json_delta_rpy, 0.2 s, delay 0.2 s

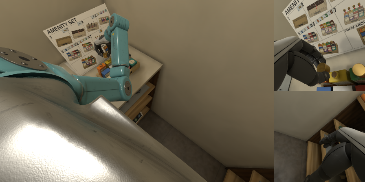R 138 -321 735, 0 0 -100, 88 -48 0, 96, tips 15 -12 123, 21 106 124, 4 106 125. L 381 534 1004, -3 3 -100, 45 -89 -4, 18, tips 16 -30 124, 24 -63 125, 7 -64 125. Base. Head 40 58. Camera 85 44 1473, 40 34 -85, 65 -76 0

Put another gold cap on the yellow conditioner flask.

{"left": {"grip": 0.04}}
